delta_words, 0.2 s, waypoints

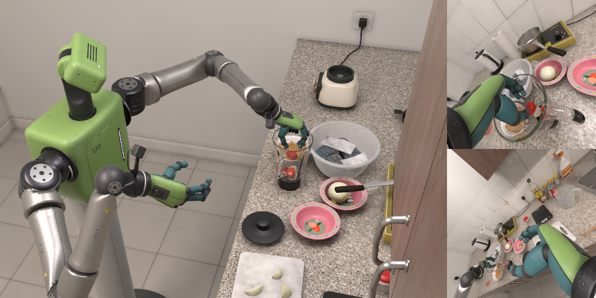R -90 948 1003, 51 29 81, 75 32 -58, 61, tips 15 9 124, 23 84 126, 6 85 125, -10 40 66, -21 39 60. L 209 1207 1418, 8 100 -1, -99 8 -12, 30, tips 14 -25 124, 24 -69 125, 5 -70 125, -10 -43 56, -22 -41 51. Camera 1388, -1 65 76, 100 2 0

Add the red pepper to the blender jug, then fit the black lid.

R right 0 close 3t500502500i500498500m500499500r500500500l500500500 L open 20t501512500i500489500m501490500r500502506l501502505
